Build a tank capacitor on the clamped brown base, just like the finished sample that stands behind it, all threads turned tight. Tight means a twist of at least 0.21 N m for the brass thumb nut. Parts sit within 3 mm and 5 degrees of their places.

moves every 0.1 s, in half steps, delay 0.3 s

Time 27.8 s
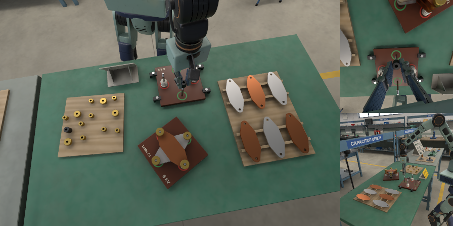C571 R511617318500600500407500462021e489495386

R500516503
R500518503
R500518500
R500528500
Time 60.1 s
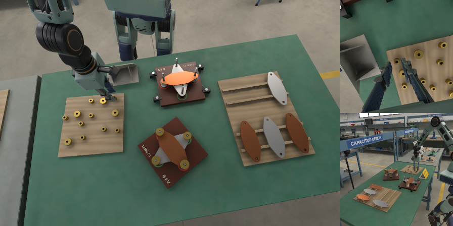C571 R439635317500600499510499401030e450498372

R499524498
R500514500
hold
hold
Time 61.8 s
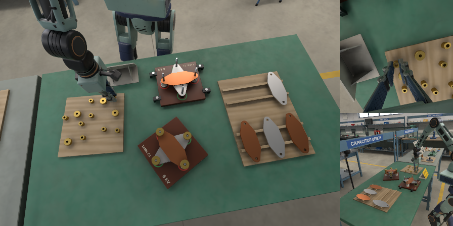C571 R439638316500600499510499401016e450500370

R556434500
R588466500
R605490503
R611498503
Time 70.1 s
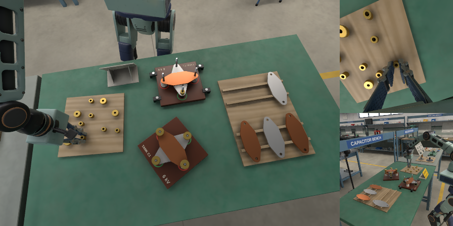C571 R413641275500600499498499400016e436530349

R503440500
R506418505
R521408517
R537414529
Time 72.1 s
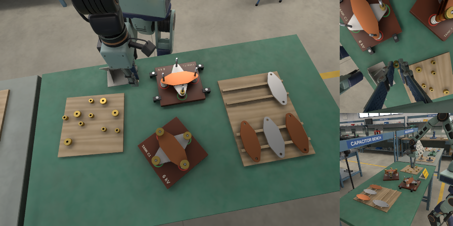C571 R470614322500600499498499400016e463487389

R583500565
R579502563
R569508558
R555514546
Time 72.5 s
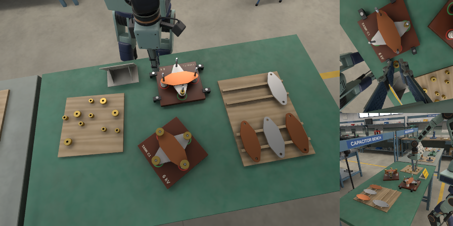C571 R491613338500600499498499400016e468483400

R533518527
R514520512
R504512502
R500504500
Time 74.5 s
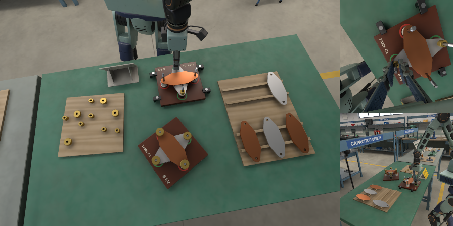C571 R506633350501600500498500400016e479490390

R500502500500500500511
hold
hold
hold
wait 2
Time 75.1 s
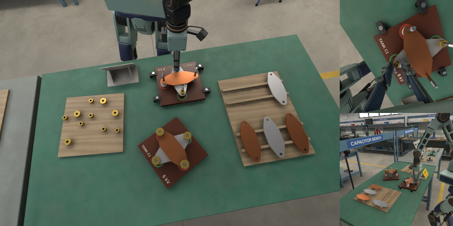C571 R506634350501600500498500400027e479490390

R500484500
R500466500
R500438500
R496420498
R471424482500502500500
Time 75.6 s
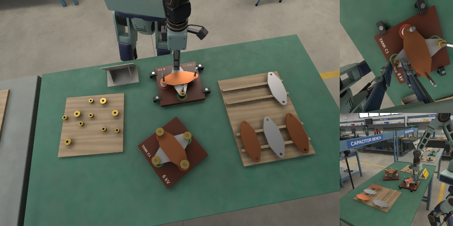C571 R506631350500600500498500400027e479489391

R444446463501506502503
R423474448501506502500
R411492442500506500500
R405500442500506500500
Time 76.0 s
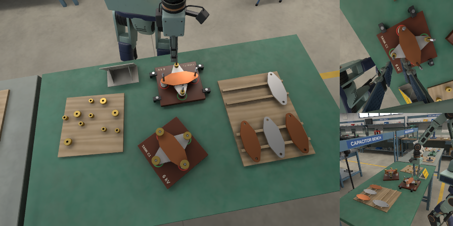C571 R501616348501600499497499400027e472483401

R408500442500506500500
R409500441498506501500
R409502441500506503500
R408500442
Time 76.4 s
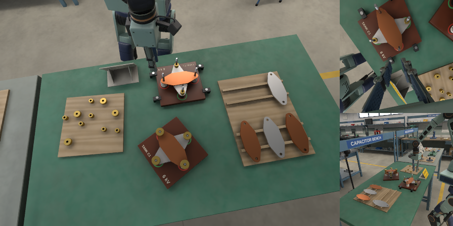C571 R479614334501600500492500400030e465484397

R408500442498504501500
R408500442498506501500
R408500442500506500500
R408500442500506500500
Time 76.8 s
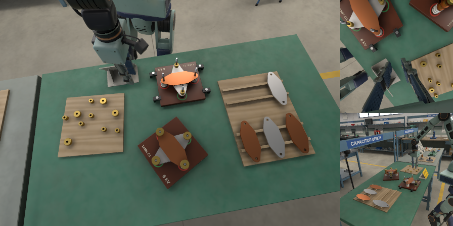C571 R462614322500600500489500401030e461487390

R411502442498506501500e474528457
R409502441498506501500e473532455
R408502442498506501500
R408508442498506501500
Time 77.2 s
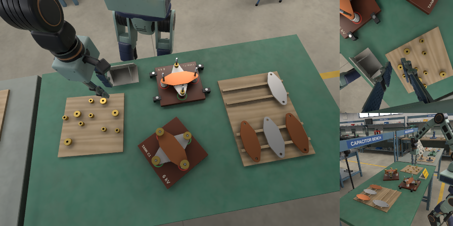C571 R439614308501600500484500401030e453493378

R412520444498506501500
R422546451498506501500
R437566460498506501500
R461574475
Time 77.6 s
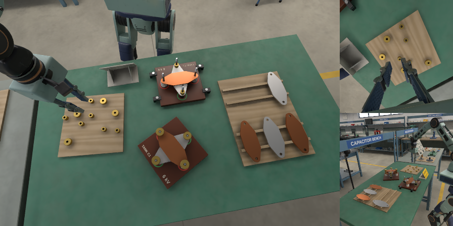C571 R419616295500600500479500402030e444503367

R483572488498502501500
R495554496
R500534500
R503514500
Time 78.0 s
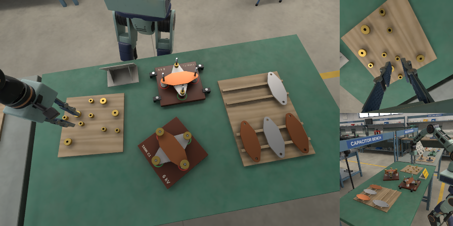C571 R409629289501600501477501403030e438513359

R503504500
hold
hold
R500512500
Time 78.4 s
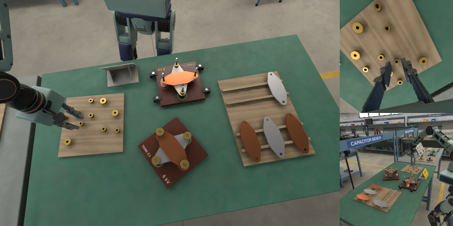C571 R409635289500600500476500403030e437517357

R499524498498502501500
R499530498
R500526500500500500500
R501514502
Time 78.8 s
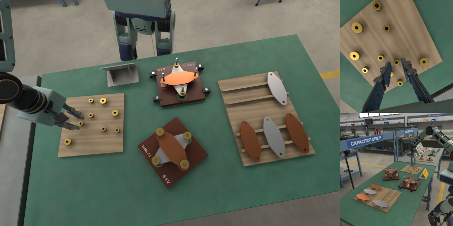C571 R409637289500600500476500403030e437518356

hold
hold
R500500500
R500500500500500500470
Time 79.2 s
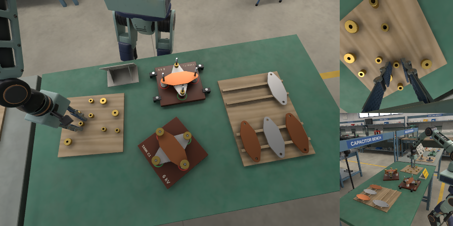C571 R409642289500600499476499403030e436520355

hold
R500500500
hold
hold
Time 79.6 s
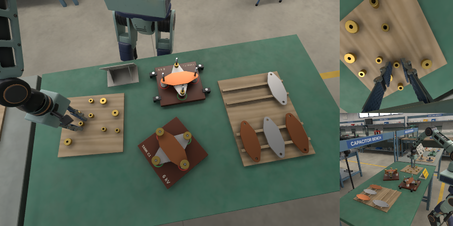C571 R409641289500600499476499403021e437520355

hold
R499498498
R499486498
R500468500
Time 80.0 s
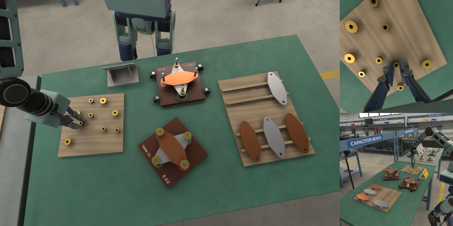C571 R409641289500600499476499403016e436520355

R502438503e515468519
R508416504e519456528
R526406511e525448536
R546414520e533446540
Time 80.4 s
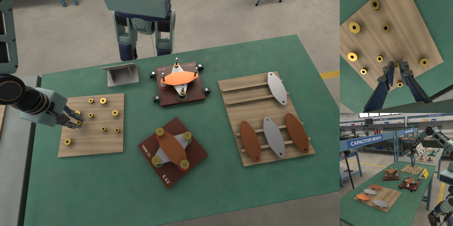C571 R409634289500600499476499403016e438516357

R572434528
R588456536
R596480540
R599492540
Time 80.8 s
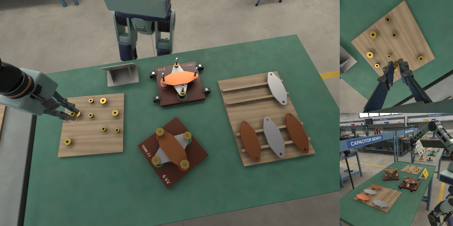C571 R416617292500600499476498403016e443507364

R603500542
R603500542
R600500542
R597500542
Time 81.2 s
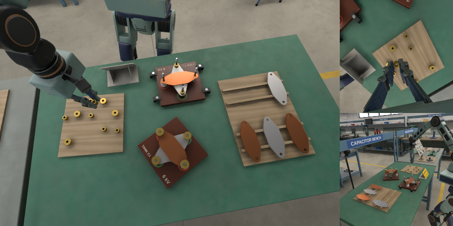C571 R441613302499600499476499403016e455496375

R599500540
R602500541
R600500542
R597500542
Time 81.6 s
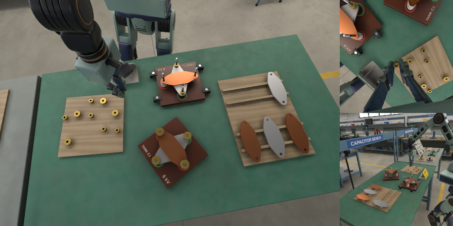C571 R460613310499600499476499403016e461492381

R600500542
R602498541e537494522
R600500542
R602500541
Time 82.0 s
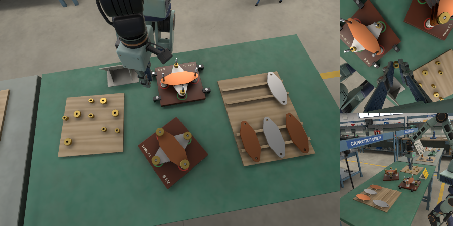C571 R482613319500600499476499403016e468489387

R599500540
R596500540
R587502534
R573504530
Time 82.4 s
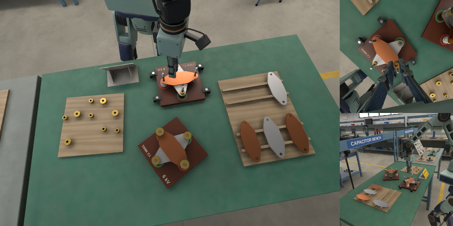C571 R507613330500600499475499403016e478488392

R549508521
R526510511
R511508504
hold
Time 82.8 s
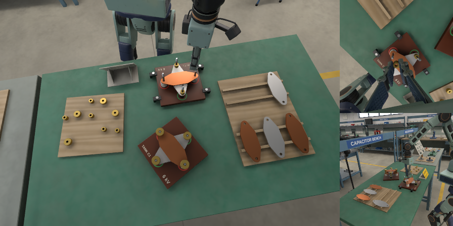C571 R522614336499600500476499403016e483489393

R500500500
hold
R500502500
R500508500
R500516500
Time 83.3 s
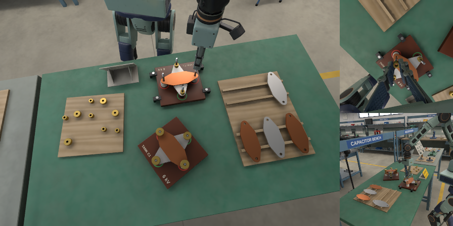C571 R524615337500600500476500403016e484490393

R500518500
R500518500
R500526500
R500540500
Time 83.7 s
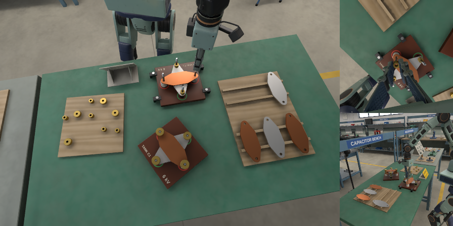C571 R524618337500600500476500403016e485491392

R500546500
R500544500
R500532500
R500520500
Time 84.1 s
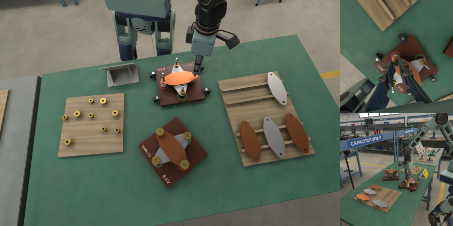C571 R525626337500600500476500403016e488494387

hold
R499502498
hold
hold
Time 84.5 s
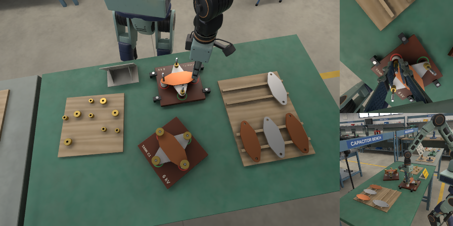C571 R525631337500600500476500403016e489496385

R500500500498500501511
hold
R500500500500500500500
hold
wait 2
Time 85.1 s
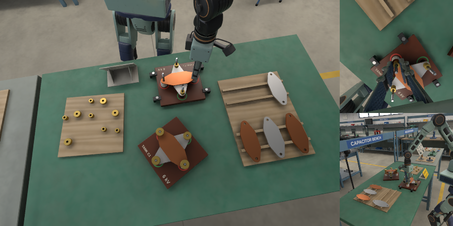C571 R525631337500600499476499403027e490496385

R500486500
R500468500
R499440498
R490422497500500500503
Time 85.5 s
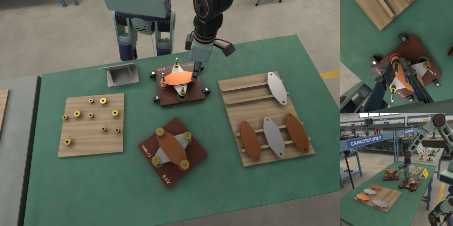C571 R525631337500600499476499403027e490496385

R457434487e464472532
R422462477e463480518
R401484470
R394494467
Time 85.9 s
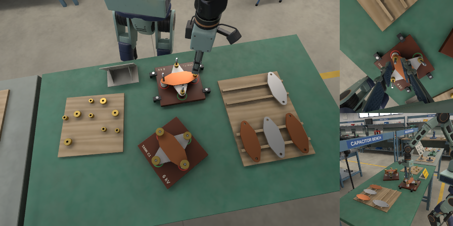C571 R521616336500600499476499403030e483490393

R396500469
R397500468
R399502469
R397502468
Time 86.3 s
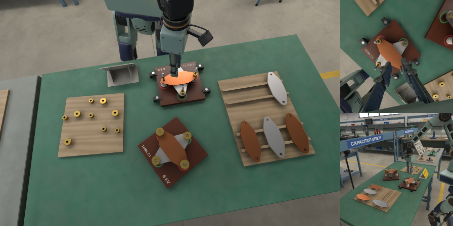C571 R501613330500600499476499403030e476488393

R397500468
R399500469
R399500469
R394500467500500500500
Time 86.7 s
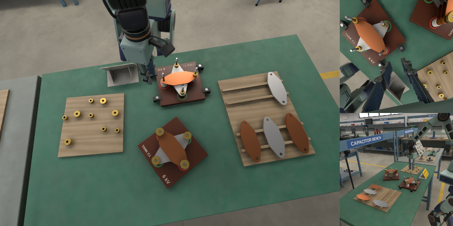C571 R476614322500600499476499403030e466488389

R397500468
R399500469e472514473
R399500469
R397500468
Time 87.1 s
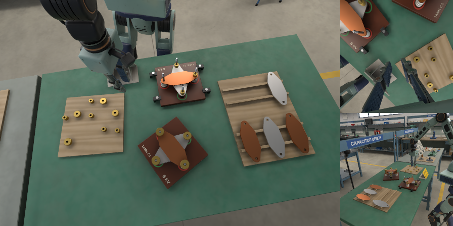C571 R453614315501600500476500403030e458490384

R397500468
R397500468
R396500466
R397502468
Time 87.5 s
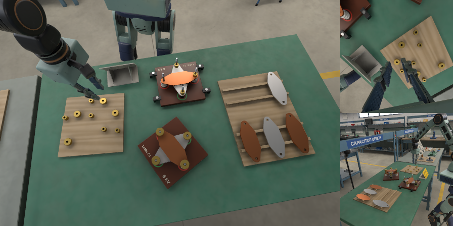C571 R430614308501600500476500403030e451494377

R399510469
R401522470
R414544473
R430566478
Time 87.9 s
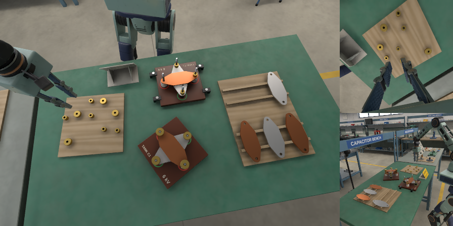C571 R410614301501600500476500403030e443500372

R458576484e476552465
R481570492
R496552498
R500532500
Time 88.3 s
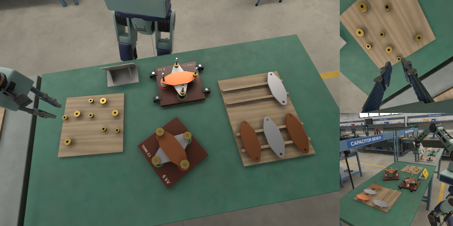C571 R392627296501600500476500403030e430514361

R500514500
hold
R500500500
hold
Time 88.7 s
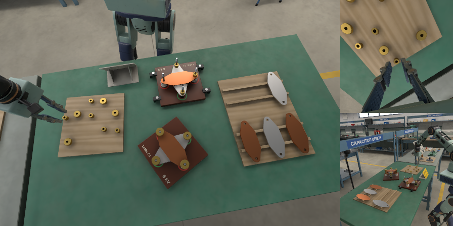C571 R391635295500600499476499403030e429518359

R500502500
R500512500
R500526500
R500530500
R500526500
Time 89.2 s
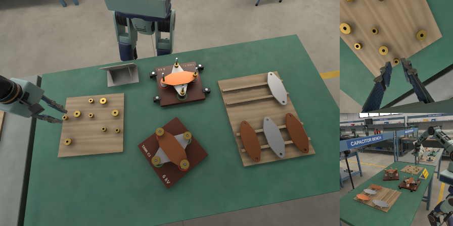C571 R391636295500600499476499403030e429518359

R500514500
hold
hold
R500500500500500500470
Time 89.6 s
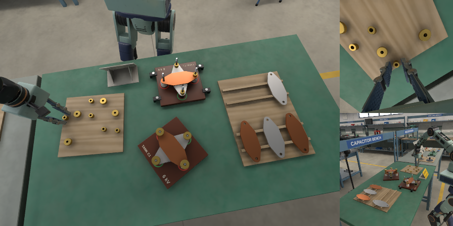C571 R391641295500600499476499403030e428521357

hold
hold
hold
hold
hold
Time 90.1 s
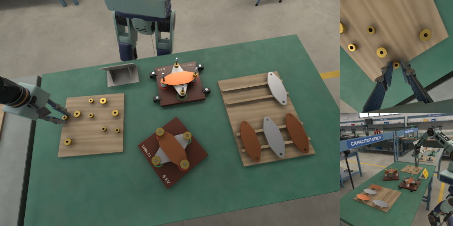C571 R391642295500600499476499403019e428521357

R500498500
R500486500
R500470500
R501442502
